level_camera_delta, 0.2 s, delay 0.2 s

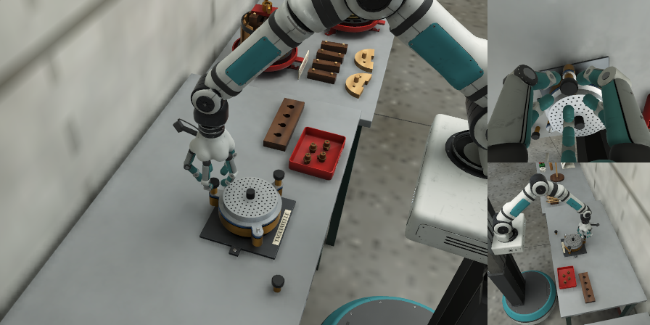R -62 880 865, 0 100 0, 100 0 7, 47, tips 0 -32 146, 30 -10 146, 18 25 146, -19 25 146, -30 -10 146. Base. Camera 1010, 1 69 72, 100 -2 0

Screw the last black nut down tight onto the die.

R527470459500423500501t500499500i501499500m500500500r499501500l500500500 B500500500
